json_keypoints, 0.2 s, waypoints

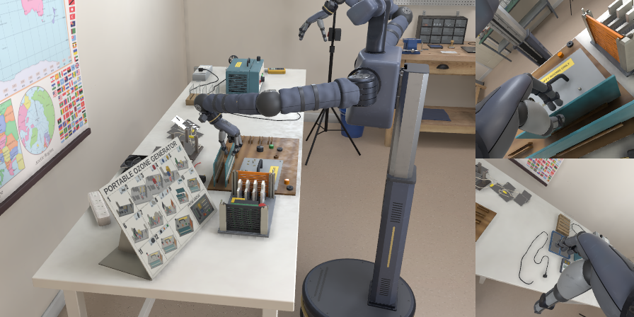R 362 -411 441, 0 0 -100, 100 0 0, 96, tips 15 -12 123, 21 106 124, 4 106 125, -13 107 122, -28 104 102. L 550 269 110, 0 0 -100, 98 17 0, 13, tips 15 -33 124, 24 -61 126, 7 -61 125, -10 -40 66, -22 -39 59. Base. Camera -45 1950 909, 29 -86 -42, -95 -32 0
{"right": {"points": [361.6, -410.8, 561.2, 303.6, -410.7, 441.2, 419.6, -410.7, 441.2], "thumb": [14.9, -12.0, 123.1], "index": [21.1, 105.6, 124.2], "middle": [3.9, 106.3, 125.3], "ring": [-12.6, 106.7, 121.6], "little": [-28.2, 104.4, 102.2]}, "left": {"points": [550.8, 269.2, 230.4, 566.4, 271.8, 110.3, 534.3, 266.1, 110.5], "thumb": [14.5, -33.3, 124.5], "index": [23.9, -61.2, 125.7], "middle": [6.7, -60.6, 125.2], "ring": [-9.9, -40.2, 66.0], "little": [-21.6, -38.9, 59.4]}, "base": [0.0, 0.0, 0.000]}

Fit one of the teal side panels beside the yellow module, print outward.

{"right": {"points": [361.6, -410.8, 561.2, 303.5, -410.7, 441.2, 419.5, -410.7, 441.2]}, "left": {"points": [551.1, 269.0, 214.9, 566.7, 271.8, 94.8, 534.6, 265.7, 95.0], "thumb": [14.5, -33.1, 124.5], "index": [23.9, -61.3, 125.7], "middle": [6.8, -60.5, 125.3], "ring": [-10.0, -40.2, 65.5], "little": [-21.4, -38.9, 59.5]}, "base": [0.0, 0.0, 0.001]}
